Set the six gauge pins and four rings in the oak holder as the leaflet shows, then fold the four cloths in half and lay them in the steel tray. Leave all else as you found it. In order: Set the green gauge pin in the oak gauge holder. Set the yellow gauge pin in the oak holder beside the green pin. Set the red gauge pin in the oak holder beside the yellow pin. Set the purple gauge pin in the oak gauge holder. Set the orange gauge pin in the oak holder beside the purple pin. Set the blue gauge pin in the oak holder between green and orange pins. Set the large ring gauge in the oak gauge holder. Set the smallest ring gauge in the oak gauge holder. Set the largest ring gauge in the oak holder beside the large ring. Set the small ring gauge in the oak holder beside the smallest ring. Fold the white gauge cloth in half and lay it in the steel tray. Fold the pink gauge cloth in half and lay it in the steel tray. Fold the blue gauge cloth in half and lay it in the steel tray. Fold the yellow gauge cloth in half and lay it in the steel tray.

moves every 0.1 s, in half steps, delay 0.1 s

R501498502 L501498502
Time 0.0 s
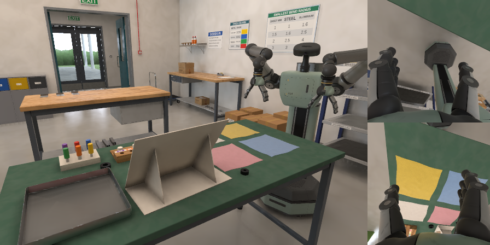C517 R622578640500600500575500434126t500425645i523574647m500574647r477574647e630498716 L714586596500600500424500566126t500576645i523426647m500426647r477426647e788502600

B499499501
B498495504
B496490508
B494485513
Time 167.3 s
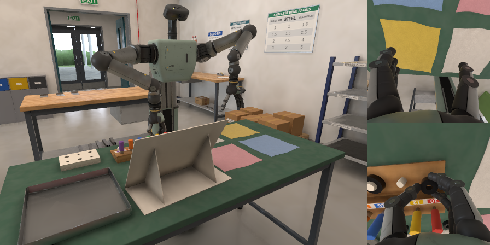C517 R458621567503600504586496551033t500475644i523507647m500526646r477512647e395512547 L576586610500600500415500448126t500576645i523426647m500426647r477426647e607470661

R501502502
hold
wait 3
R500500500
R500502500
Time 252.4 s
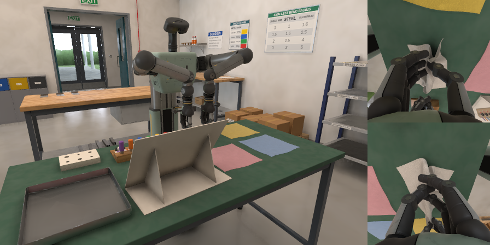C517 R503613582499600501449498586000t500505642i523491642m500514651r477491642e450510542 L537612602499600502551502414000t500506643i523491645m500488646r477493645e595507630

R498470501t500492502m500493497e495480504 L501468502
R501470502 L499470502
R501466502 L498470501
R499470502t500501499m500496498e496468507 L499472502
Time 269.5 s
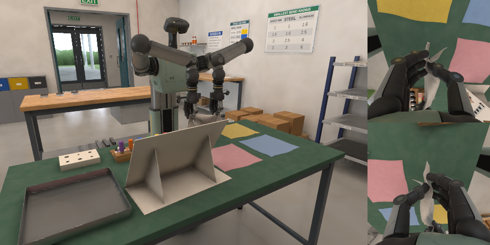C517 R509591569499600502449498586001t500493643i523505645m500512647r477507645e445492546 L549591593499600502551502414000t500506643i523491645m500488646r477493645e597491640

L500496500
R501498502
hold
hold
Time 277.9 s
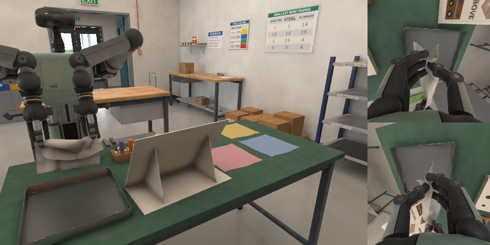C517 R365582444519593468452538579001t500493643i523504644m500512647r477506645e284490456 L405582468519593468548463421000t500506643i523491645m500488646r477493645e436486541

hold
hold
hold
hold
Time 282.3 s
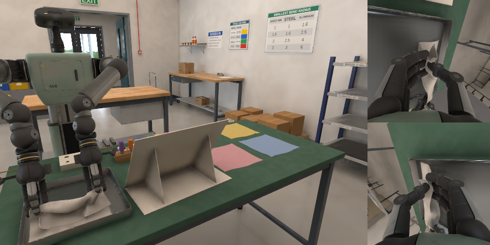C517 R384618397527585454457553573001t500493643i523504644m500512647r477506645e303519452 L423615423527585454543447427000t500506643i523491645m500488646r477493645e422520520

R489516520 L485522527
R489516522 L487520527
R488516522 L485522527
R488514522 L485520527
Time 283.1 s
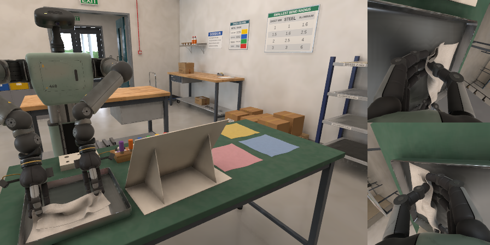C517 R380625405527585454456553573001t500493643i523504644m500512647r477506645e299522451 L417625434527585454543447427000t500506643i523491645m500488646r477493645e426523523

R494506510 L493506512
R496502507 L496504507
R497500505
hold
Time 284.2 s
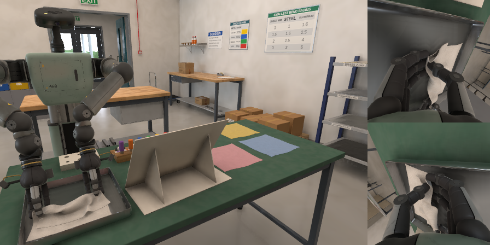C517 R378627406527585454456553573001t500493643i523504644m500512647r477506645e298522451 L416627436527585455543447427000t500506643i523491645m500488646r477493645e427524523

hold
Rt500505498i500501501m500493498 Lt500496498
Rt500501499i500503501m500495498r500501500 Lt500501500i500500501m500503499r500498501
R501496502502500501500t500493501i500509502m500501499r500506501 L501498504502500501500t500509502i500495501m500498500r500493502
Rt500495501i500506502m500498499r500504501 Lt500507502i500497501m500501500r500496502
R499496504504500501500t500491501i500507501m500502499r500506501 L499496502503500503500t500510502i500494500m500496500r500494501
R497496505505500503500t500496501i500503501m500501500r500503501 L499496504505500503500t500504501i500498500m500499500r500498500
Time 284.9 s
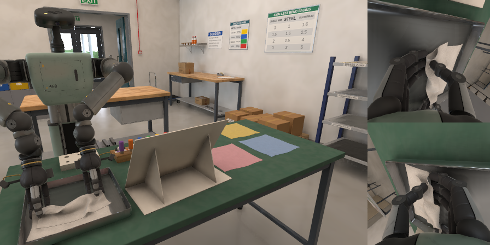C517 R379627407526586456456551574006t500488644i523511646m500512646r477511646e298522451 L416627436526586456544449426008t500513645i523488646m500487646r477488647e427524523

R499496502505500503500t500494500i500505500m500505500r500505500 L499496504505500503500t500506500i500496500m500496500r500496500
R499496504505500505500t500498500i500502500m500502500r500502500 L499496504505500503500t500502500i500499500m500499500r500499500
R497494505505500505500t500495500i500505500m500505500r500505500 L500494506507500504500t500505500i500496500m500496500r500496500
R498494507507500504500t500498500i500502500m500502500r500502500 L498494507507500504500t500502500i500498500m500498500r500498500
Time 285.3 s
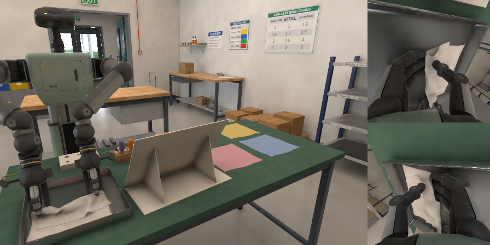C517 R378627407524588460455547576013t500484645i523514646m500515646r477514646e299522451 L415627437524588460545453424014t500517645i523485646m500485646r477485647e426524523

R496494509507500504500t500495500i500505500m500505500r500505500 L496494507507500504500t500505500i500495500m500495500r500495500
R495492512507500504500t500498500i500502500m500502500r500502500 L495492512507500504500t500501500i500498500m500498500r500498500
R494488514507500504500t500495500i500505500m500504500r500505500 L492490515507500504500t500504500i500496500m500496500r500496500
R490488517508500506500t500498500i500502500m500502500r500502500 L491488519508500506500t500502500i500499500m500499500r500498500
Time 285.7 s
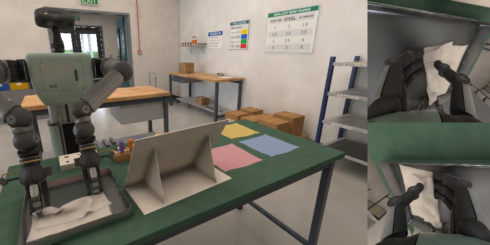C517 R377626409521591465453541578021t500480645i523518647m500519646r477519647e300521451 L414625438521591465546459422022t500520645i523481646m500481646r477481647e426523523

R489488520508500506500t500495500i500505500m500505500r500505500 L491486519508500506500t500505500i500496500m500496500r500495500
R489486520508500506500t500498500i500502500m500502500r500502500 L491486519510500506500t500502500i500499500m500499500r500499500
R490482517510500506500t500495500i500505500m500504500r500504500 L490486517509500504500t500504500i500496500m500496500r500496500
R494480514509500504500t500498500i500502500m500501500r500501500 L492482515507500504500t500501500i500498500m500498500r500499500
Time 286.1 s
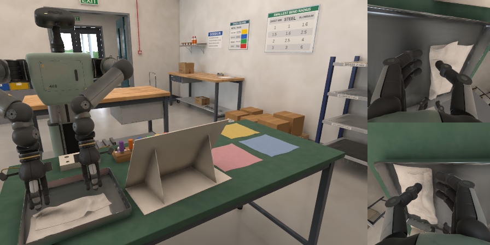C517 R375623413517594472452533581029t500476645i523523647m500523646r477523647e300518451 L412623442517594472548467419028t500524645i523478647m500478646r477478647e427520523

R494476510507500504500t500495500i500504500m500505500r500504500e516484504 L495476512508500506500t500504500i500495500m500495500r500496500
R496472509508500506500t500498500i500501500m500502500r500502500 L498470507508500506500t500501500i500499500m500499500r500499500
R498460507508500506500t500495500i500504500m500505500r500505500 L500462506507500504500t500505500i500496500m500496500r500496500
R498452507507500504500t500498500i500502500m500501500r500502500 L498452507507500504500t500502500i500499500m500499500r500499500
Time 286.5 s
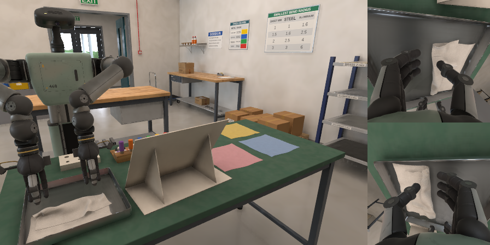C517 R374618414514596477451527583036t500472645i523526647m500526646r477526647e301514452 L411618444514596477549473417034t500526645i523475647m500475647r477475647e427518523

R497446505505500505500t500496500i500505500m500504500r500504500 L498446507507500504500t500505500i500496500m500496500r500496500
R498444507505500505500t500499500i500502500m500501500r500501500 L498444507507500502500t500501500i500499500m500499500r500499500
R500442506505500503500t500496500i500504500m500505500r500504500 L497442505505500503500t500504500i500496500m500496500r500496500e487466497
R497446505505500503500t500498500i500501500m500502500r500502500 L497446505505500503500t500501500i500499500m500499500r500499500
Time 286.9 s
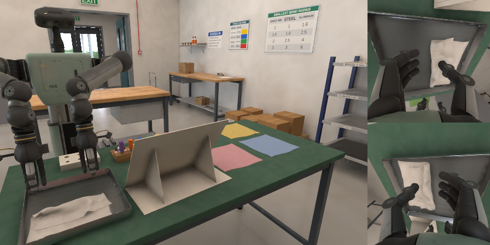C517 R373606415511598481450522584042t500470645i523529647m500529647r477529647e301508453 L410606445511598481550478416040t500530645i523472647m500472647r477472647e426511524

R497450505505500503500t500495500i500504500m500504500r500505500 L499450504505500503500t500504500i500496500m500496500r500496500
R499456504505500503500t500498500i500501500m500501500r500501500 L499458504t500501500i500499500m500499500r500499500
R499470504t500496500i500504500m500504500r500504500 L499470504502500501500t500504500i500496500m500496500r500496500
R499480502t500494500i500506500m500506500r500506500 L501480504t500507500i500493500m500493500r500493500
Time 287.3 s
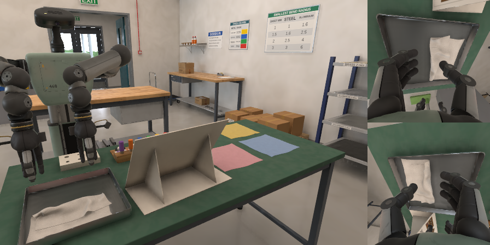C517 R373596416509598485450518585048t500466645i523532647m500532646r477532647e301503454 L410596445509598484550481415045t500532645i523469647m500469647r477469647e425505524

R499490502 L499490502t500507500i500493500m500493500r500493500
hold
hold
L501498504
B501501499
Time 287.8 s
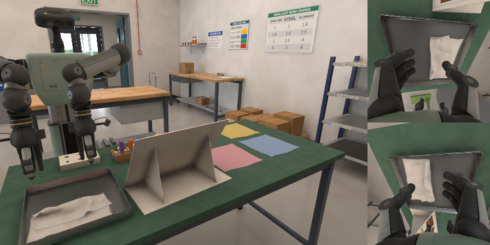C517 R373595416509598485450518585059t500461645i523538647m500538646r477538647e301501454 L410594445509598485550482415059t500539645i523462647m500462647r477463647e425503525

B507505494
B517513484
B528521474
B536527467
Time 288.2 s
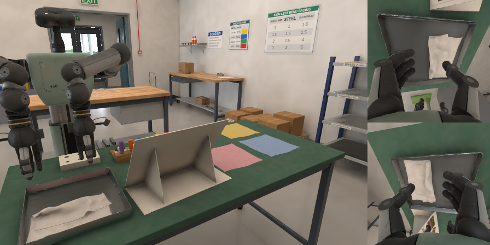C517 R372594414509598484452518586059t500461645i523538647m500538646r477538647e302501453 L410594443509598484548482414059t500539645i523462647m500462647r477462647e427503521

B539528466
B535526469
B527520475
B515512484
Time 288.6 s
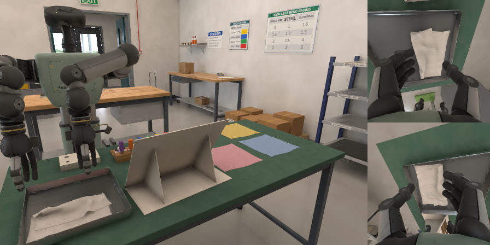C517 R375595401507598484460517590059t500461645i523538647m500538646r477538647e308502448 L416595425507598484540483410059t500539645i523462647m500462647r477462647e439504503

hold
hold
hold
hold
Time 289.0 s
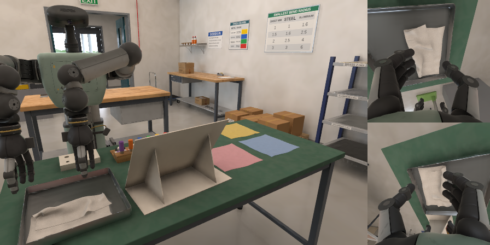C517 R374594399507598483463518591059t500461645i523538647m500538646r477538647e307501447 L415594422507598483537482409059t500539645i523462647m500462647r477462647e442503498

hold
hold
hold
hold
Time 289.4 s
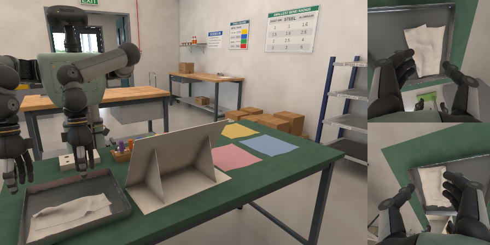C517 R374595398507598484463517591059t500461645i523538647m500538646r477538647e308502447 L415595422507598484537482409059t500539645i523462647m500462647r477462647e441503498

hold
hold
R502502501t500503500i500497500m500497500r500497500 L502502501t500498500i500503500m500503500r500503500
R507506502500498500500i500498500m500498500r500498500 L503506503500498500500t500496500i500502500m500502500r500502500
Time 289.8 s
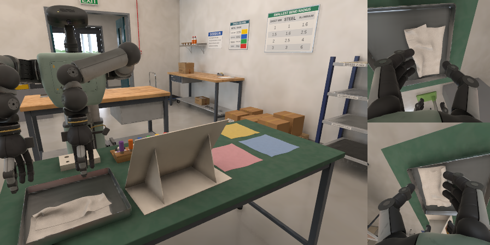C517 R374594398507598484463518591059t500461645i523538647m500538646r477538647e308501447 L415594422507598483537482409059t500539645i523462647m500462647r477462647e441503498

R509508504t500501500i500499500m500499500r500499500 L505510503500496500500t500499500i500501500m500501500
R512512505498496501500t500504500i500496500m500497500r500496500 L507514504498494501500t500496500i500504500m500504500r500504500
R516518504t500505500i500495500m500495500r500495500 L507518504498494501500t500495500i500505500m500505500r500505500
R518522503499496498500i500495500r500495500 L509522504498492501500t500495500i500505500m500505500r500505500
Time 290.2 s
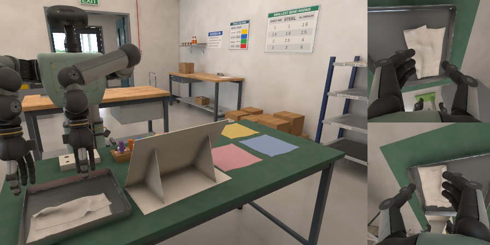C517 R376597398507598483461518590055t500463645i523536647m500536647r477536647e310503447 L416597422507598483539482410055t500537645i523464647m500464647r477465647e442505498

R519524503499494498500t500505500i500495500m500495500r500495500 L511526503498490501500t500495500i500505500m500505500r500506500
R519528503498494501500t500505500i500495500m500495500r500495500 L512528505498490501500t500494500i500505500m500505500r500506500
R522530504498494499500t500505500i500495500m500495500r500495500 L514530504498490501500t500494500i500505500m500505500r500506500
R522532506498494499500t500505500i500495500m500495500r500495500 L514532504498490501500t500494500i500505500m500505500r500506500
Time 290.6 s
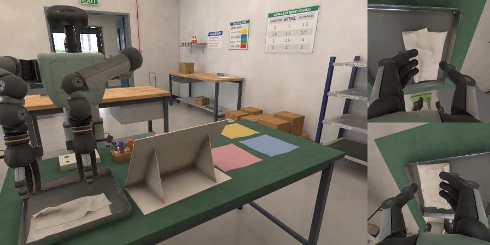C517 R380603398508598483458519589044t500468645i523530647m500530647r477530647e314506447 L418603422508598483546481413043t500531645i523470647m500470647r477471647e443509498

R522532504498494499500t500505500i500495500m500495500r500495500 L513534503498490499500t500494500i500505500m500505500r500506500
R522532504499494498500t500506500i500495500m500494500r500495500 L511534503498492499500t500494500i500505500m500505500r500506500
R519534503500494500500t500505500i500495500m500495500r500495500 L509536504498492501500t500494500i500505500m500505500r500506500
R519534503498494501500t500506500i500495500m500494500r500495500 L510534506500492500500t500494500i500505500m500505500r500506500
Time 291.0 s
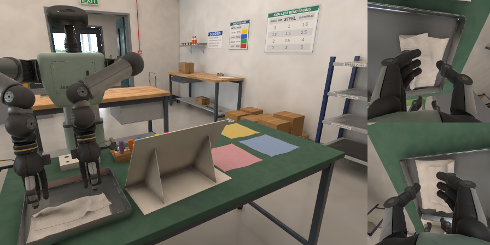C517 R385610399510598483454520586032t500474645i523524647m500524647r477524647e318511446 L421610422510598482552480417031t500524645i523476647m500476647r477478647e444514498

R516532504498496499500t500505500i500495500m500495500r500495500 L509532504500492500500t500494500i500505500m500505500r500506500
R511530503499496498500t500506500i500495500m500495500r500495500 L505530503498494501500t500494500i500505500m500505500r500506500
R507528502t500505500i500495500m500495500r500495500 L503528503498496501500t500494500i500505500m500505500r500505500
R505526503t500505500i500495500m500495500r500495500 L503526503t500495500i500505500m500505500
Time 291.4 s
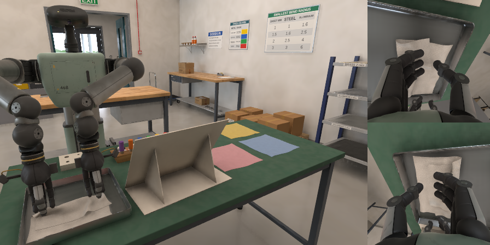C517 R388618399511598483451520585020t500480645i523518647m500518647r477518647e322516447 L423618422510598482556480420018t500518645i523482647m500482647r477485647e444519497

R503522503498500501500t500505500i500494500m500495500r500495500 L501522504i500505500m500505500
R501518502t500501500i500499500m500499500r500499500 L501518502t500497499i500502499m500502499r500503499
R499516502t500504498i500497499m500498499r500497499 L499516502t500493498i500503499m500503499r500504499
R499516502t500501500i500498500m500499500r500498500 L499514502t500499500i500502500m500502500r500501500
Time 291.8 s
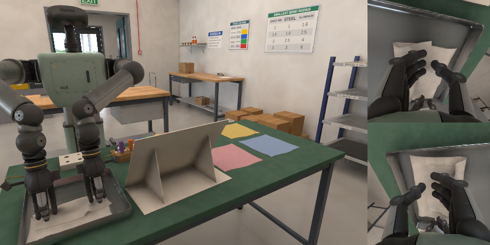C517 R389624399511598482450521584010t500485645i523513647m500513647r477513647e324521447 L423624423510598482557480420008t500513645i523487646m500487646r477489647e444523497

R499514502t500502500i500499500m500499500r500499500 L501512504r500499500
R499514504t500504498i500498499m500498499r500498499 L501512504
R499512504t500508497i500496498m500496498r500496498 L501512504
R499510502t500499500i500500501m500501500r500500501 L499510502t500501500
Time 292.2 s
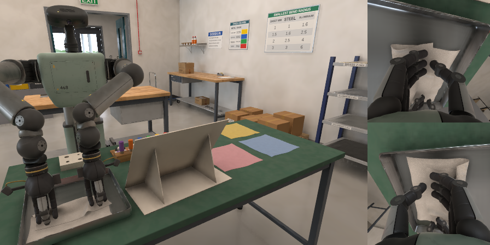C517 R389627399511598482450521584007t500487644i523511646m500512646r477512646e324522447 L423627423510598482557480420005t500511645i523489647m500489646r477490646e443524497

R499506502t500501500i500499500m500500501r500499500 L499506502
R499504502t500503499i500498499m500499500r500498499 L499502502
Rt500506498i500496498m500496499r500496498
Rt500497502i500502501m500500501r500501501 Li500499501
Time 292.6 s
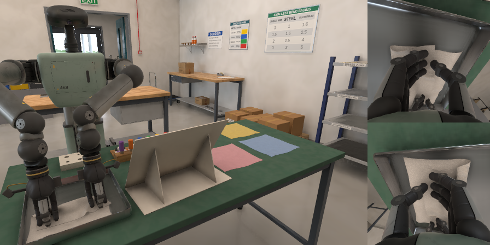C517 R389629399511598482450521584003t500490643i523509646m500511646r477510646e325524447 L423629423510598482557480420005t500512645i523490646m500489646r477489646e443526497

Li500498501
Rm500502501 Lm500499500
hold
Rr500501500
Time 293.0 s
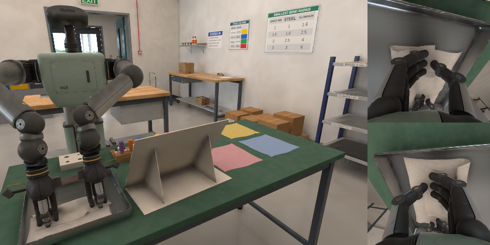C517 R389629399511598482450521584004t500488645i523510646m500510647r477510647e325524447 L423629423510598482557480420005t500512645i523490646m500489646r477489646e443526496

R500500500i500502500 L500500500i500497501
R500502500m500501500 Lm500499501
R499502498i500502501m500501500 L501498498500502500500
R499500496i500502501 L502498493499504498500i500497501
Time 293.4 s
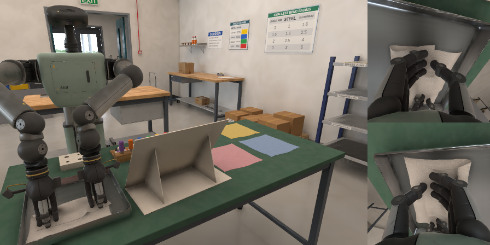C517 R389629399511598482450521584005t500487645i523510646m500510646r477510646e325524447 L423628422510598482557480420006t500512645i523490646m500489647r477489646e443526496

R500502494 L504500491499504498500
R500502494 L504500491500504500500m500501500
R498502494i500502501m500501501 L506500490500504500500
R498502494 L506500490500504500500i500499501
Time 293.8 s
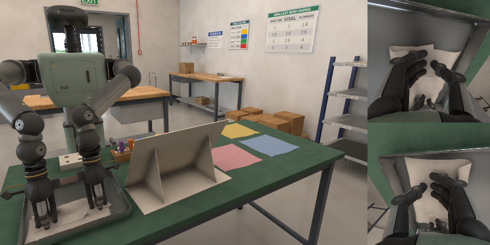C517 R389629397511598482450521584006t500487645i523511646m500511646r477510646e326525448 L424628420510598482554479419006t500512645i523488647m500489647r477489646e441526496

R498502494 L504500493499504498500
R498502494 L502500493499504498500
R499502498i500502501
R500502500 L502500499
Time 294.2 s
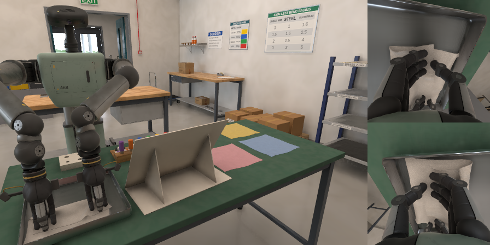C517 R389629395511598482450521584006t500487645i523511646m500511647r477511646e327525448 L425628418511598482552479417005t500512645i523488647m500489647r477489646e438526495

hold
Li500499500
R499502502
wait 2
R499502504 Li500500501
L499500504
R498502509 L498500509m500499499
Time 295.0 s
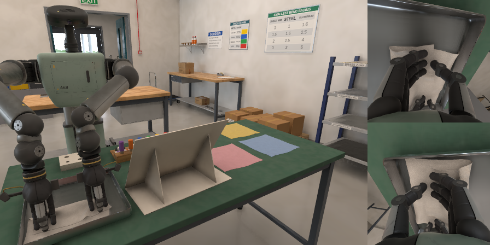C517 R389629395510598482450521584006t500487645i523511646m500511647r477511646e328525448 L425628418511598482552479417005t500512645i523489647m500490647r477489646e438527495

R497502513 L497500513
R498502515 L496498516m500499500
R498502515m500502500 L495498518500498500500i500497500
R497500518 L495500520
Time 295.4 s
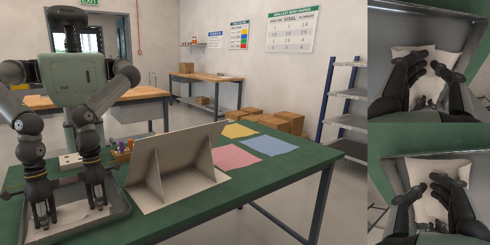C517 R389629396511598482450521584005t500487645i523510646m500510647r477511646e326525448 L424628420511598482552479417006t500512645i523490647m500489646r477489646e440526495

R497500519 L495500520501498502500
R497500519i500503502 L496498522i500497501
R497500519 L494498522498498501500
R497500519 L494498522498498501500
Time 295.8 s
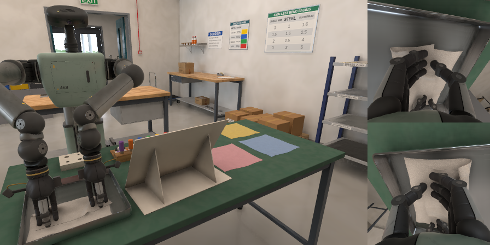C517 R389629400510598482450521584006t500487645i523510647m500511646r477511646e324524447 L423628424511598482553479418006t500512645i523489646m500489646r477489646e444525497

R499500519i500504501m500501501 L493500521e506496500
R499500519 L495500520500498500500i500498501e504494499
R499500519 L495500520
R499500517i500504501 L495500520501498502500
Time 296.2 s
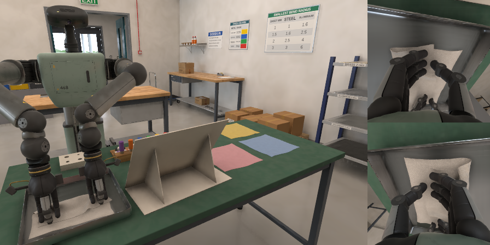C517 R388629403510598482450521584006t500487645i523511647m500511647r477511646e322523447 L422628428511598482554479419006t500512645i523489646m500489646r477489646e447523498

R498500515 L495500518501498502500
R498500515e502496499 L496500516500498500500
R497500513 L497500513
L498500509
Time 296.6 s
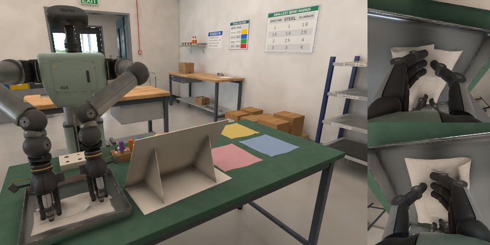C517 R388629406510598482450521584006t500487645i523512647m500511647r477511646e321522446 L421628432511598482556479419006t500512645i523489646m500489646r477489646e449523499

R499500504 L498500507
Li500497502
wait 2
Ri500502501
R499498504m500500501 L501498502
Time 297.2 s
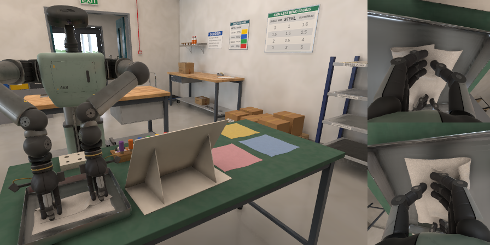C517 R388629407510598482450521584006t500487645i523512647m500511647r477511646e321522446 L421628432511598482556479420006t500512645i523490647m500489646r477489646e449523499

R499492504502500499500m500500501 L501492502501500502500
R501482502502500501500m500500499 L501484502503500503500
R500474500505500503500i500501500m500500499 L500478500503500503500
R501470502505500503500i500498499m500500499 L499476502505500503500i500501499
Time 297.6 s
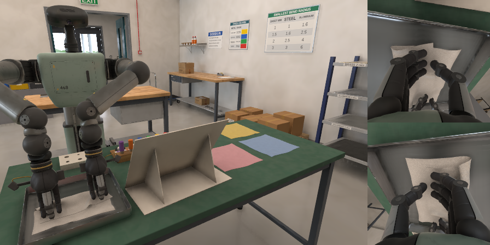C517 R388627407510598484450519584006t500487645i523513647m500511647r477511646e321521446 L421626432509598484556481419006t500512645i523487648m500489646r477489646e450522500

R501474502505500505500 L499478502507500502500
R500480500507500504500t500498500i500500499m500502500r500503500 L499482498507500504500t500503500i500500499m500498500r500497500
R498486494510500506500i500501500 L504486493508500506500
R501490489508500506500t500497500i500503500m500503500r500504500 L508488485510502506500t500503500i500497499m500497500r500497500
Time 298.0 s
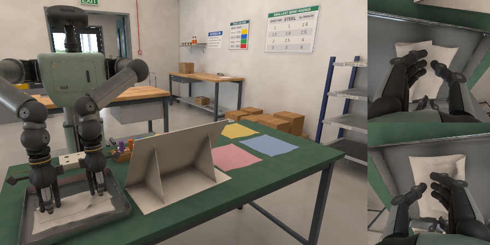C517 R388622406507599489450513585008t500487645i523512646m500512646r477512646e323518447 L421622432507599489556487418008t500513645i523488647m500488646r477488646e449520499

R503492487508500506500t500497500i500503500m500503500 L511490478509504504500t500503500i500497500m500497500r500497500
R501492483508500506500t500497500i500503500m500503500r500503500 L511492474507504504500t500503500i500497500m500497500r500497500
R500492479507500504500t500496500i500504500m500504500r500503500 L513492472507504504500t500504500i500496500m500496500r500496500
R502494479507500504500 L514492469507506502500i500497500
